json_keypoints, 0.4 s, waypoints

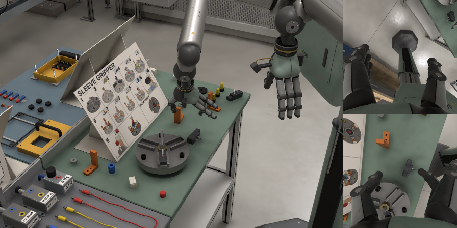R 469 -240 127, -14 -31 -94, -92 40 0, 81, tips 0 -50 145, 23 102 129, 0 49 147, -23 102 129. L 310 130 400, 0 0 -100, 0 -100 0, 126, tips 0 76 145, 23 -74 147, 0 -74 147, -23 -74 147. Base. Camera 852 1096 1119, -19 -79 -59, -97 24 -1
{"right": {"points": [485.8, -202.9, 239.9, 515.8, -259.8, 126.7, 423.0, -219.8, 127.1], "thumb": [0.0, -49.9, 145.3], "index": [23.0, 102.4, 129.4], "middle": [0.0, 48.9, 146.6], "ring": [-23.0, 102.4, 129.4]}, "left": {"points": [310.7, 130.1, 519.6, 310.5, 57.0, 399.6, 310.4, 203.1, 399.6], "thumb": [0.0, 75.7, 144.9], "index": [23.0, -74.1, 146.5], "middle": [0.0, -74.1, 146.5], "ring": [-23.0, -74.1, 146.5]}, "base": [0.0, 0.0, 0.000]}

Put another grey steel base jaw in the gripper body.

{"right": {"points": [442.0, -175.8, 208.3, 505.7, -219.2, 102.6, 404.0, -242.6, 102.4], "thumb": [0.0, -51.8, 145.2], "index": [23.0, 102.7, 129.3], "middle": [0.0, 50.2, 146.5], "ring": [-23.0, 102.7, 129.3]}, "left": {"points": [310.7, 130.5, 519.5, 310.5, 57.4, 399.5, 310.4, 203.5, 399.5]}, "base": [0.0, -0.1, 0.000]}
